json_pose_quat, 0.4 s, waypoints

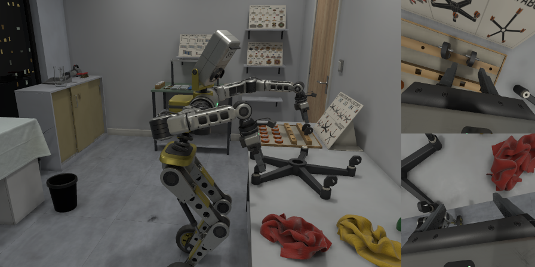R 317 -470 183, 38 0 -93, 0 -100 0, 110. L 625 351 131, 30 4 -95, 10 -100 -1, 49. Base. Camera 238 -1546 634, -13 94 -31, 99 14 0
{"right": {"position": [0.317, -0.470, 0.183], "rotation": [0.000, -0.982, 0.001, -0.191], "gripper": 0.110}, "left": {"position": [0.625, 0.351, 0.131], "rotation": [0.014, -0.987, -0.047, -0.151], "gripper": 0.049}, "base": [0.000, 0.000, 0.000]}

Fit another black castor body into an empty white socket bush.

{"left": {"position": [0.626, 0.343, 0.119], "rotation": [0.002, -0.991, -0.005, -0.130]}}
